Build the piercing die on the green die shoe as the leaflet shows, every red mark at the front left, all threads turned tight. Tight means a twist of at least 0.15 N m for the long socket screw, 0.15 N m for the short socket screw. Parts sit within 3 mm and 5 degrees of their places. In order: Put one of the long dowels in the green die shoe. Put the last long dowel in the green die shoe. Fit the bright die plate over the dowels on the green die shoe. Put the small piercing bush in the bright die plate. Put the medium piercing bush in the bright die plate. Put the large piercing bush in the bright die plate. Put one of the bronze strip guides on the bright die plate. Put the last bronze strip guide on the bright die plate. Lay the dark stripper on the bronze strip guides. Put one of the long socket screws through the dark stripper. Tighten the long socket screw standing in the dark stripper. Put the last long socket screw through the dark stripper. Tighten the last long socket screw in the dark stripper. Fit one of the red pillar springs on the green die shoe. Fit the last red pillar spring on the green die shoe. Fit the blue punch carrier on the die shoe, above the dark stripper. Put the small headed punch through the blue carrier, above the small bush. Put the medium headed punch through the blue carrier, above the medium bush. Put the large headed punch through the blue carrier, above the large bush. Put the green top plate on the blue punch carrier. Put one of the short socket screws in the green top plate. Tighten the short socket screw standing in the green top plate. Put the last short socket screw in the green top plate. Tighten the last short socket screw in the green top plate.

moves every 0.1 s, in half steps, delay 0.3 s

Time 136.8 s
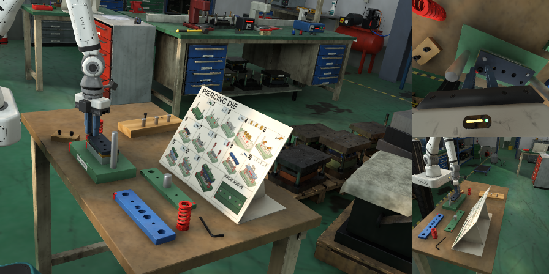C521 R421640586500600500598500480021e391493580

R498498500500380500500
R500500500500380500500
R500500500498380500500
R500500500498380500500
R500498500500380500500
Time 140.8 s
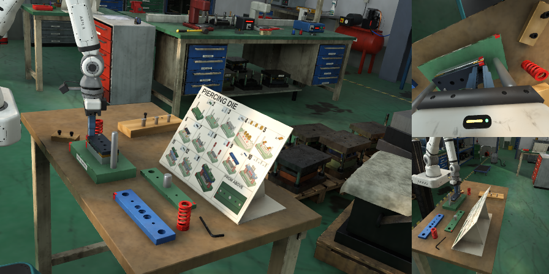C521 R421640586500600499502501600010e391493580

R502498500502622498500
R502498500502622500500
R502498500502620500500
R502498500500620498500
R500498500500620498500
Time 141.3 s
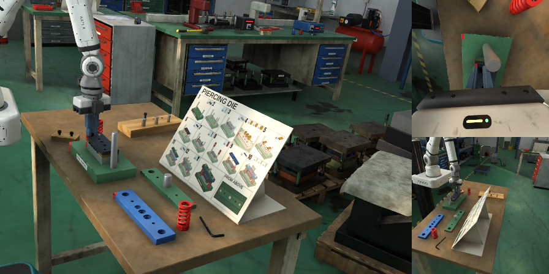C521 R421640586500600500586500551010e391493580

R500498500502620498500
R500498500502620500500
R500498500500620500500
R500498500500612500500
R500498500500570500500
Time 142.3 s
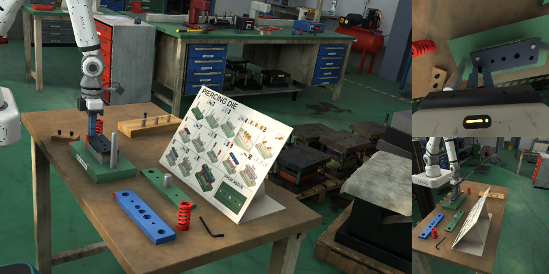C521 R421640586500600500543500410010e391493580

R500498500500490500500
R500498500500450500500
R500498500500408500500
R500500500500388500500
R500500500500384500500
R498500500500384500500
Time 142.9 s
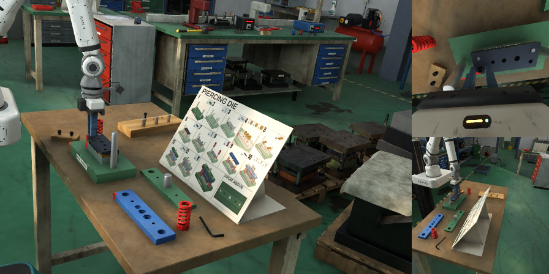C521 R421640586500600500572500431021e391493580

R498500500498384500500
R500500500498384500500
R500500500500384500500
R500500500500384500500
R500500500500382500500
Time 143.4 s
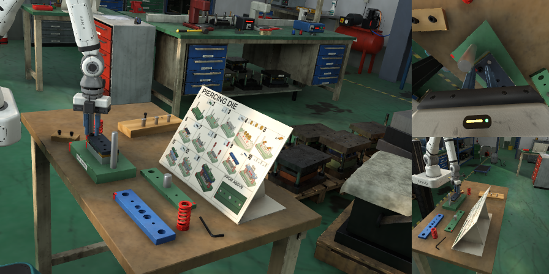C521 R421640586500600500595500531021e391493580

R500500500498382500500
R500500500498384500500
R500498500500384500500
R500498500500384500500
R500500500498384500500
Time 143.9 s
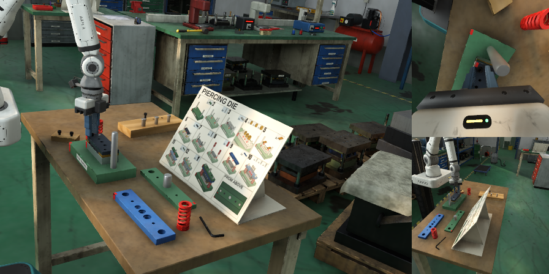C521 R421640586501600500527500596021e391493580

R500500500498382500500
R500500500498382500500
R500500498500384500500
R498500500500384500500
R500500500498384500500
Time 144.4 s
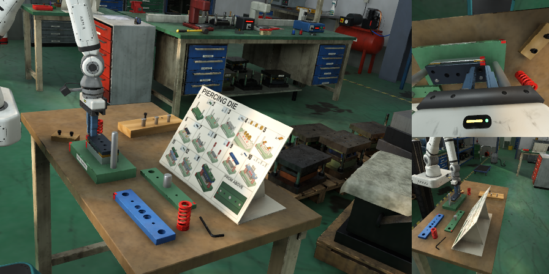C521 R421640586500600500427500568021e391493580

R500500500498384500500
R500500500500384500500
R500498500500382500500
R500498500500390500479
R500500500500432500500
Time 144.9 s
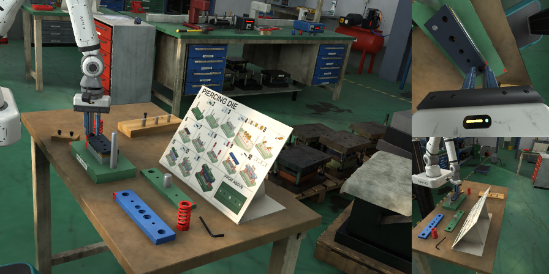C521 R421640586500600500410500457021e391493580

hold
hold
R502500500500508498500
R502500500500550498500
R502500500500594500500
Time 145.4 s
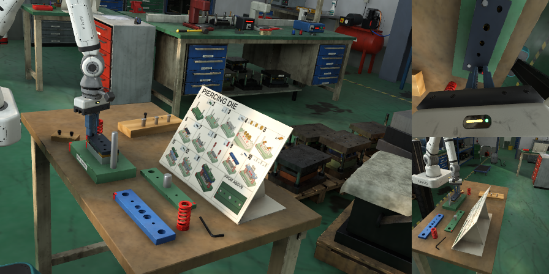C521 R421640586500600500443500418011e391493580

R502500500500614500500
R502500500500618500500
R500500500502620500500
R500500500502618500500
R500498500500618500500
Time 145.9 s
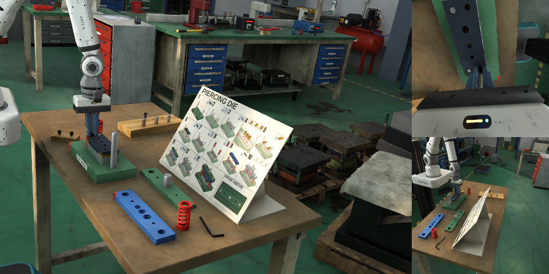C521 R421640586500600500401500483010e391493580

R500498500500618500500
R500498500500618500500
R500498500502618500500
R500498500502620500500
R500498500500620500500
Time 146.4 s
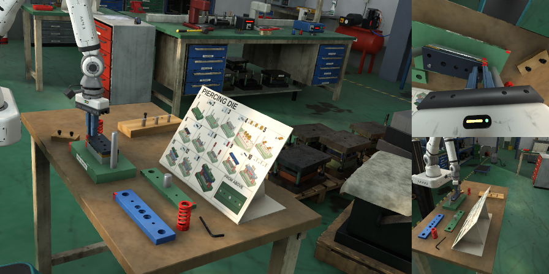C521 R421640586500600500432500573010e391493580

R500498500500618500500
R500498502502618500500
R500498502502618500500
R500498502502618500500
R500498502500620500500
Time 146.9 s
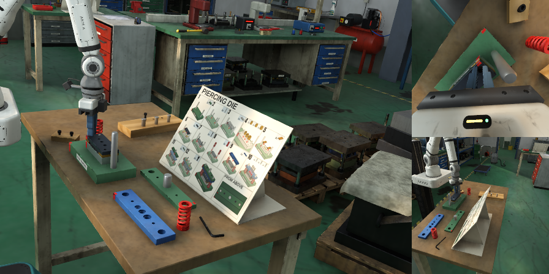C521 R421640586500600500535500594010e391493580

R500498502500622498500
R502498500500620498500
R500498500502612500500
R500498500502572500500
hold
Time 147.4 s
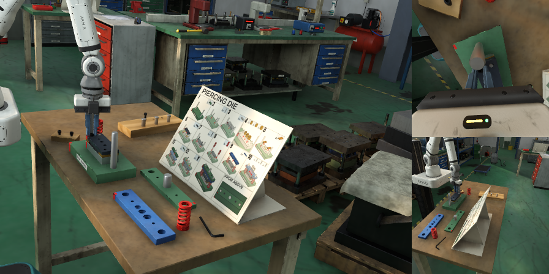C521 R421640586500600499599500511012e391493580

hold
hold
R500500500500550500500
R500500500500592500500
R500500500500570500500
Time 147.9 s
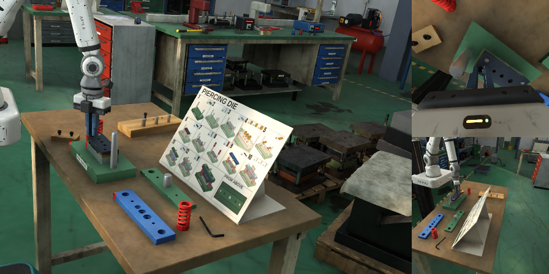C521 R421640586500600500595500469010e391493580

R500500500500526498500
hold
R500500500500502500500
hold
hold
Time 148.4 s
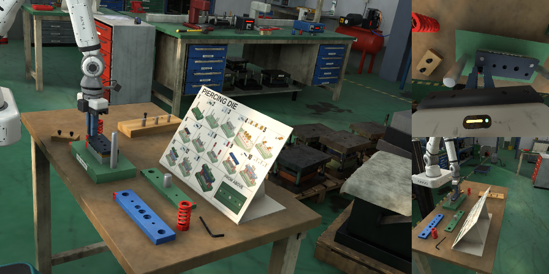C521 R421640586501600500573500431012e391493580

hold
hold
hold
hold
hold
R500502500500500500511
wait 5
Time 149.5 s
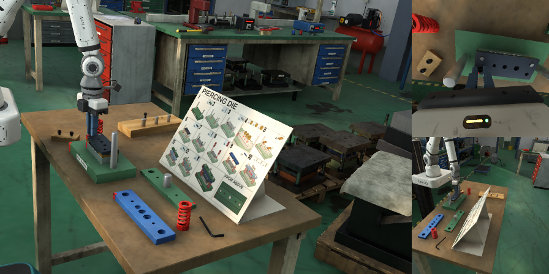C521 R421640586500600500572500431017e391493580

R500488500
R500472500
R498452500
R498434500
R502420508500498500500
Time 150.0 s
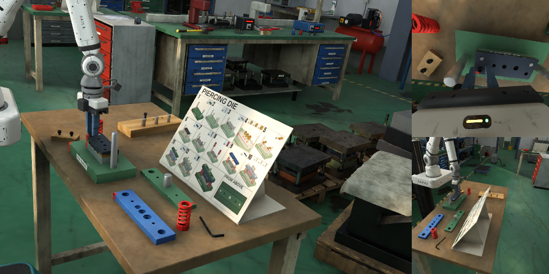C521 R421638586500600500572500431023e389492579

R509410520500492500500
R519426543500482500508
R530458567500472502500
R538488579500466502500
R538506577500464500500
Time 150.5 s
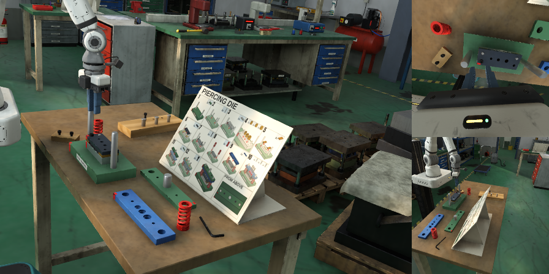C521 R423618591501600500577499436024e370483577

R532512571500464500500
R530514565500464500500
R530514563500462500500
R528514561502462500500
R524514559502464500500
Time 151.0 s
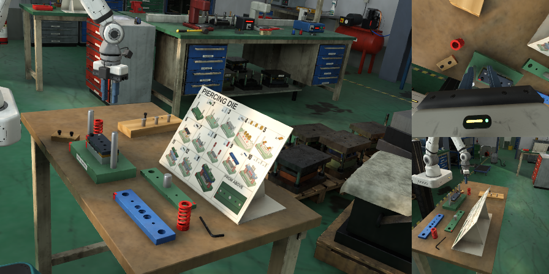C521 R433618612500600499595500468031e378487586

R524512559500464500500
R524512559500464500500
R524512559502464500500
R524512559502464500500
R524514561500464500500
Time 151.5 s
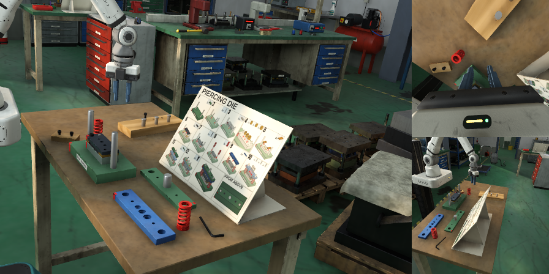C521 R439622627500600499600500499031e386494596

R526514563500464500500
R526514565502462500500
R526514567502462500500
R526514571500464500500
R528518575500464500500
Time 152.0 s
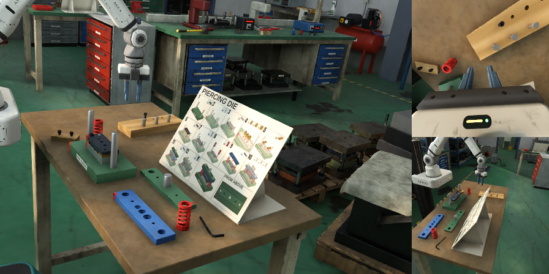C521 R447626645499600500593501536031e392501605

R530522583502466500500
R528532573502472500500
R519546549500482500500
R509552524500492500500
R504542508
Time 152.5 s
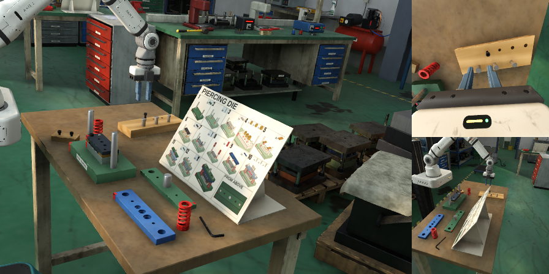C521 R455633665499600500578501562031e399514618

R500526502502500498500
R500510500
hold
hold
R500512498
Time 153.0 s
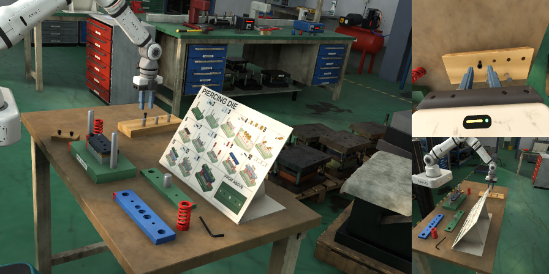C521 R455641667499600500577501564031e402521622

R500526498
R500530500
R500524500
R498514500
hold
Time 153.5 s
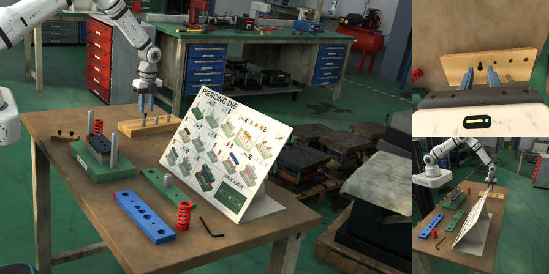C521 R456645667499600500577501564031e403523623

hold
R500500500500500500469
hold
hold
hold
hold
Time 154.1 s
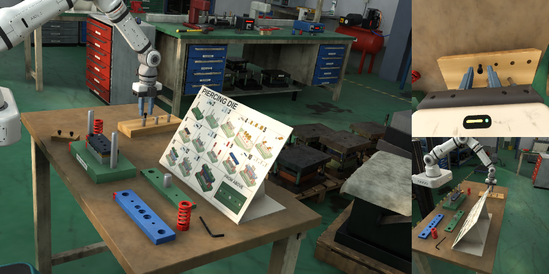C521 R455647667499600500577501564028e404524623

hold
hold
hold
R500484500
R500468500
R498458498
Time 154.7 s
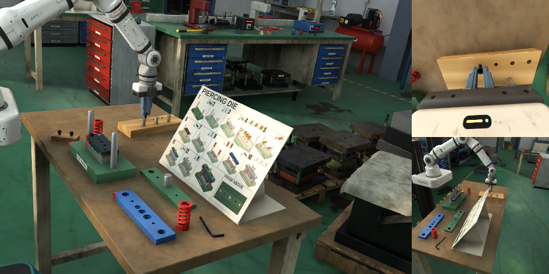C521 R455647667499600500577501564011e404524623

R498456498
R498444496
R496436486500496500500
R491444454500478500500
R488462422500460500500
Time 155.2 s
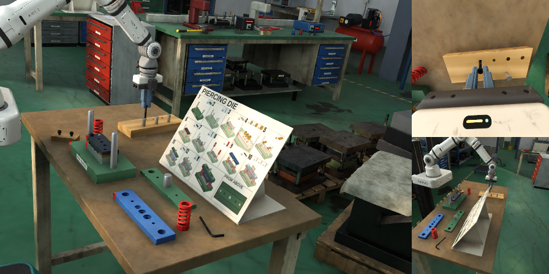C521 R455636667499600500577500564011e400518620

R485478404500444500500
R483488399498436500500
R483492401498432500500
R483494405498428500500
R484494412498428500500
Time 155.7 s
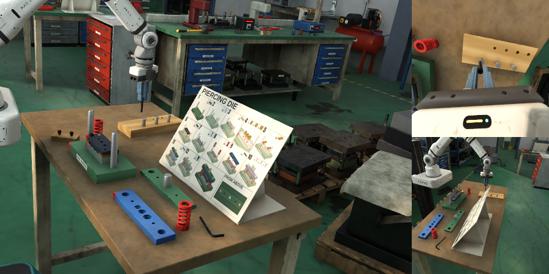C521 R451626644500600500541500591011e395505607

R484494416498428500500
R486494418500428500500
R486494418500428500500
R486494420498428500500
R486494420498428500500
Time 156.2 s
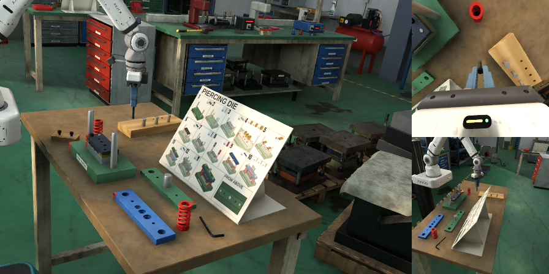C521 R447625621500600501475499597011e392497595

R486494420498428500500
R486494418498428500500
R484494416498428500500
R484494414498428500500
R485494410498428500500
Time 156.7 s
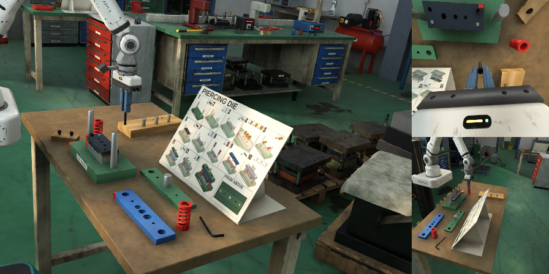C521 R443623599500600500420500560011e388492584

R485492404498430500500
R483492399498434500500
R483494401498440500500
R486504418498454500500
R490518438498470500500
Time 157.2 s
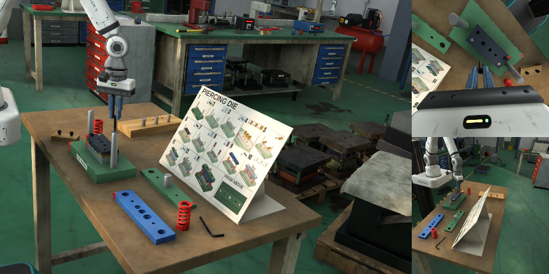C521 R439621573500600500400500500011e383488572

R495526466498484500500
R498528488
R498518500
R500506502500500500500
R500500500
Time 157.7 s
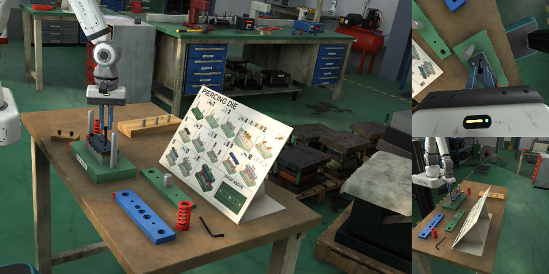C521 R437627562500600499402500480011e386489566

hold
hold
R500506500500500502500
R500510500
R502512500500500502500
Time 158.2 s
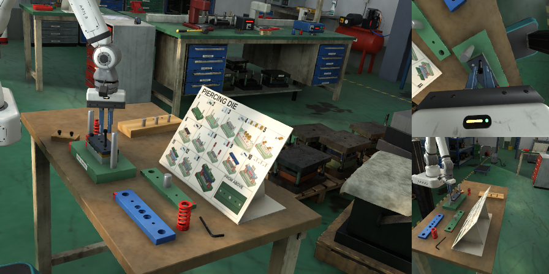C521 R437627562500600499402500480011e386490566

R502510500
R500512500
R500514500
hold
hold
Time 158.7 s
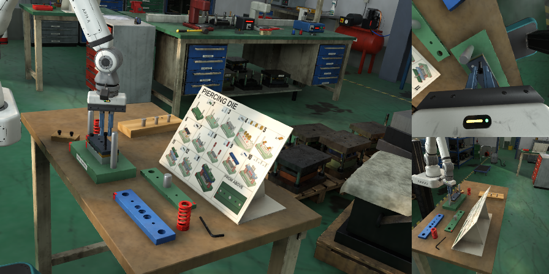C521 R437630562499600499402499480011e390491565

hold
R500514500
R500530500
R500538500
R500536500
